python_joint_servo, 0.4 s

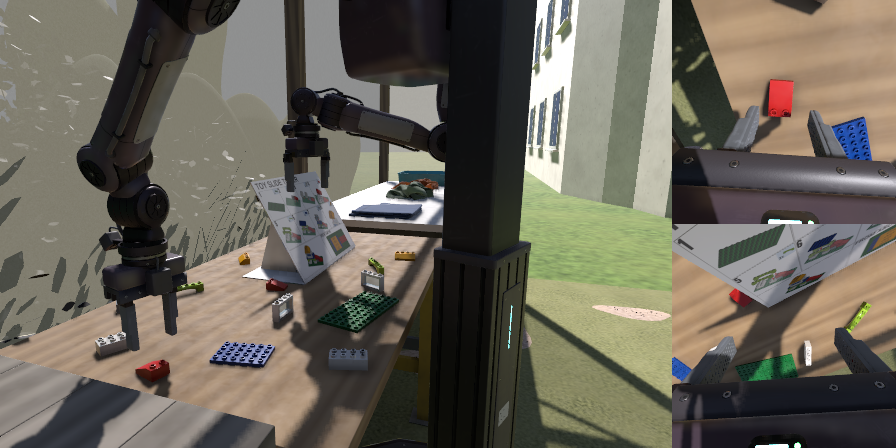R joints 0 0 -34 110 1 -110 33, 374 -20 996, 0 0 -100, 0 -100 0, 110. L joints -39 60 -1 91 -46 -23 78, 217 470 807, 0 0 -100, 13 -99 0, 54. Torso joints 903. Base. Camera -422 714 1106, 68 -71 -19, -73 -69 -1
right.servo_j([0.000, 0.007, -0.598, 1.918, 0.018, -1.914, 0.581])
right.gripper.move(0.110)
left.servo_j([-0.684, 1.047, -0.010, 1.587, -0.807, -0.409, 1.363])
left.gripper.move(0.054)
torso.move(0.903)
base.move(0.000, 0.000, 0.000)

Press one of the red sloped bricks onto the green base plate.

left.servo_j([-0.576, 0.971, -0.108, 1.457, -0.749, -0.414, 1.269])
left.gripper.move(0.047)
